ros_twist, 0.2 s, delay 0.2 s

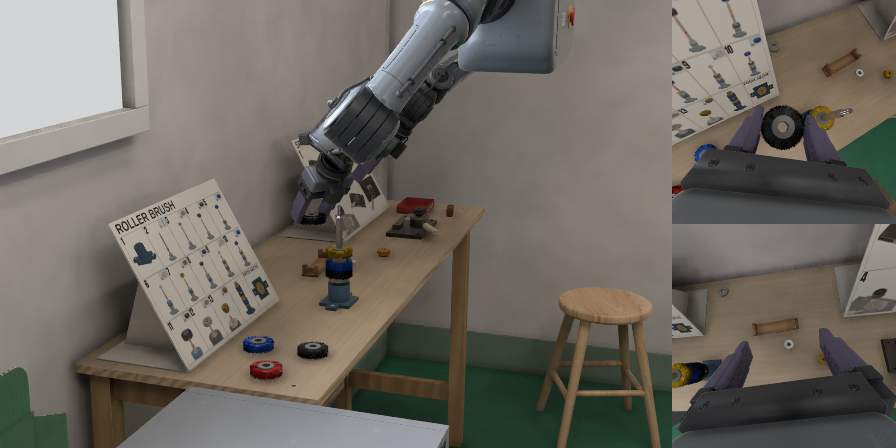R 402 -279 236, 60 5 -80, 9 -100 0, 94. L 388 102 223, 49 -35 -80, -59 -81 0, 56. Base. Camera -328 1934 709, 33 -91 -25, -94 -34 0

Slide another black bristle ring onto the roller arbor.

right_twist: {linear: {x: 0.000, y: 0.000, z: 0.000}, angular: {x: 0.00, y: 0.00, z: 0.00}}
right_gripper: {position: 0.094}
left_twist: {linear: {x: -0.048, y: -0.191, z: 0.016}, angular: {x: 0.01, y: -0.02, z: -0.25}}
left_gripper: {position: 0.046}
cmd_vel: {linear: {x: 0.000, y: 0.000}, angular: {z: 0.00}}
